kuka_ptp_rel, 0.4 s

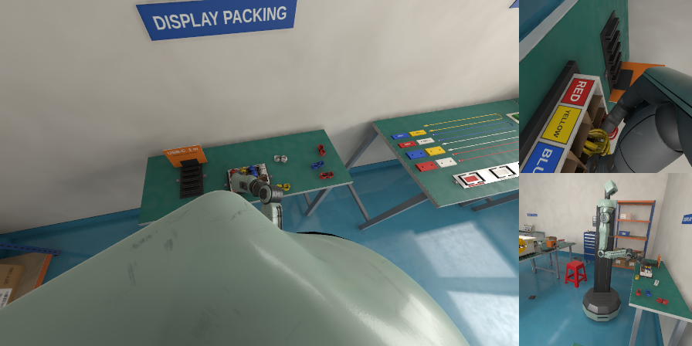R joints -56 -10 119 41 -65 -111, 243 455 853, 44 64 -63, -83 56 -1, 18, tips 19 31 149, 20 82 150, 9 54 76, -14 52 67. Torso joints 632. Base. Head 56 59. Camera 68 56 1597, 29 43 -85, 83 -56 0

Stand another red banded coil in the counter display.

PTP_REL {A1 0.19, A2 0.05, A3 0.10, A4 0.08, A5 -0.24, A6 -0.04}
GRIP(20.4)
SET_thumb({thumb_x 0.1, thumb_y -1.4, thumb_z 0.0})
SET_index({index_x -0.1, index_y 2.5, index_z 0.1})
SET_middle({middle_x 0.0, middle_y -1.0, middle_z 7.1})
SET_ring({ring_x 0.0, ring_y -2.0, ring_z 6.1})
